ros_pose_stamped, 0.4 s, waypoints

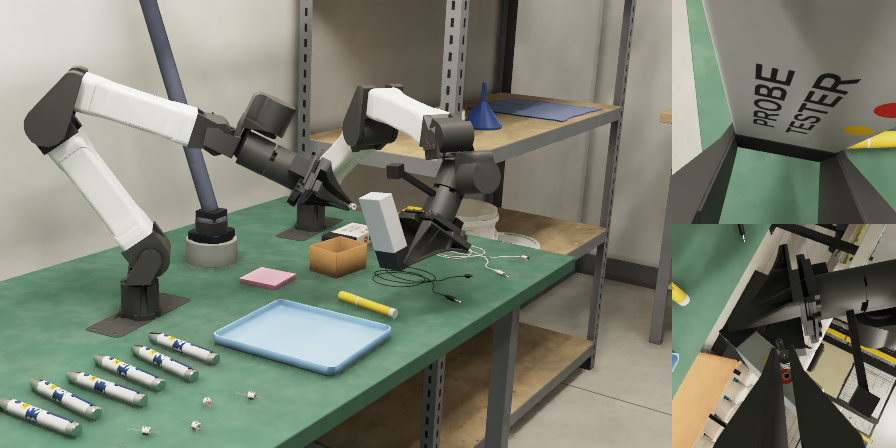R 330 -93 182, 82 39 -42, 12 59 80, 8. L 435 -107 111, -13 -59 -80, -87 45 -19, 56. Camera 983 -1456 582, -42 86 -28, 89 45 3
right_pose: {position: {x: 0.3295, y: -0.0925, z: 0.1821}, orientation: {x: 0.259, y: 0.801, z: 0.372, w: 0.392}}
right_gripper: {position: 0.0084}
left_pose: {position: {x: 0.4351, y: -0.1067, z: 0.1106}, orientation: {x: 0.466, y: -0.826, z: 0.236, w: 0.210}}
left_gripper: {position: 0.0558}

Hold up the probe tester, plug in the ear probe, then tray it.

right_pose: {position: {x: 0.3306, y: -0.0897, z: 0.1823}, orientation: {x: 0.262, y: 0.793, z: 0.386, w: 0.392}}
right_gripper: {position: 0.0000}
left_pose: {position: {x: 0.4363, y: -0.1077, z: 0.1111}, orientation: {x: 0.467, y: -0.826, z: 0.237, w: 0.211}}
left_gripper: {position: 0.0458}
